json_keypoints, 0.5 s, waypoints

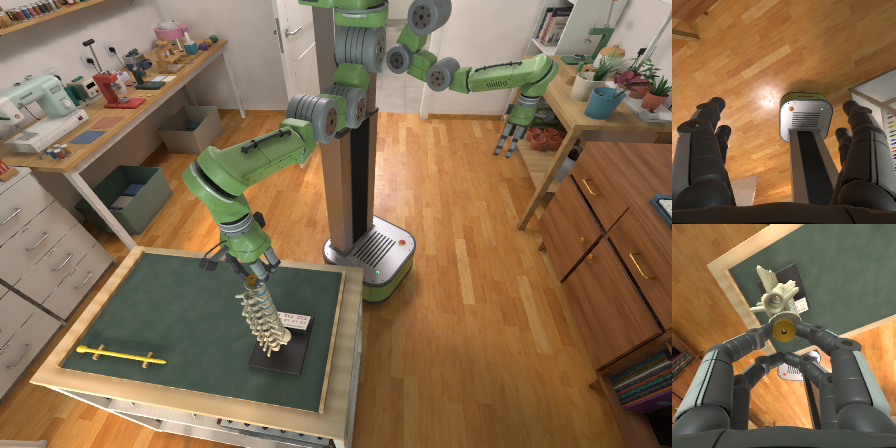R 231 -779 351, 0 1 -100, -99 -11 0, 18, tips 18 -17 146, 18 17 147, -18 6 143, -18 -6 142. L 469 195 240, 0 0 -100, 0 -100 0, 126, tips 18 74 147, 18 -74 147, -18 -74 147, -18 74 147. Base. Camera 612 -943 877, -46 51 -72, 78 63 -6
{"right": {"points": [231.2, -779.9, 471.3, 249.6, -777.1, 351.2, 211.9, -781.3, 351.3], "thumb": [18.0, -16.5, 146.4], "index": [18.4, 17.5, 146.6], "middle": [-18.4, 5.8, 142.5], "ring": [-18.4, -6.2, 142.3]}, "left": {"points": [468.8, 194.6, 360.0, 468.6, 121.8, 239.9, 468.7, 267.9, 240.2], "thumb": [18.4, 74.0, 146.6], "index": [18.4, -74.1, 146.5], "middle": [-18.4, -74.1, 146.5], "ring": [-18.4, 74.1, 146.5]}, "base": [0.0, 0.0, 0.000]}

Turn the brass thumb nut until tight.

{"right": {"points": [221.3, -783.1, 472.9, 237.7, -769.3, 353.0, 204.8, -795.8, 352.9], "thumb": [18.0, -19.0, 147.0], "index": [18.4, 19.3, 146.8], "middle": [-18.4, 8.5, 143.2], "ring": [-18.4, -8.9, 142.9]}, "left": {"points": [469.3, 194.6, 359.5, 469.1, 121.6, 239.5, 469.2, 267.7, 239.6]}, "base": [0.1, 0.1, 0.000]}
